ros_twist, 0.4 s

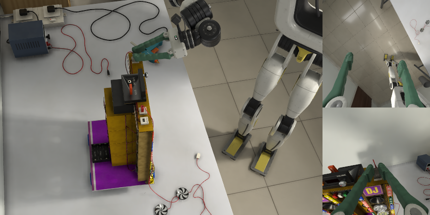R 642 -458 535, 64 -72 -27, -75 -66 -4, 12. L 567 477 788, 4 0 -100, 0 -100 0, 124. Camera 1373 30 1580, -48 -25 -84, -53 85 5

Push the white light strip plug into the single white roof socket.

right_twist: {linear: {x: -0.003, y: 0.007, z: -0.015}, angular: {x: -0.23, y: -0.11, z: 0.00}}
right_gripper: {position: 0.000}
left_twist: {linear: {x: 0.000, y: 0.000, z: 0.000}, angular: {x: 0.00, y: 0.00, z: 0.00}}
left_gripper: {position: 0.124}
